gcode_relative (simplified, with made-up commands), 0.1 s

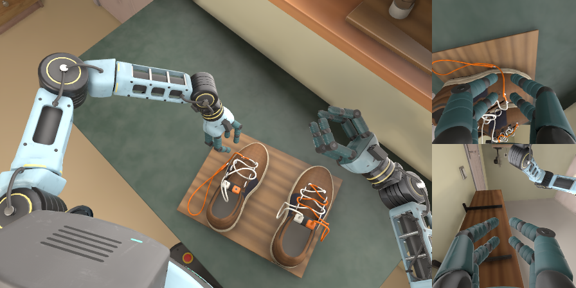R 502 -138 401, 16 92 37, -98 18 0, 15, tips 18 -16 131, 19 16 131, -19 16 131, -19 -16 131. L 475 78 110, -7 -30 -95, 98 -21 -1, 20, tips 18 18 131, 19 -18 131, -19 -18 131, -19 18 131. Base. Camera 149 -127 1025, 31 23 -92, 48 -88 -6

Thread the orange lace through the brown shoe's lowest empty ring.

T1 G91 G1 X0.0 Y0.0 Z0.0 A0.0 B0.0 C0.0 S15.7
T2 G91 G1 X0.0 Y0.2 Z-0.5 A0.0 B0.0 C0.0 S19.4
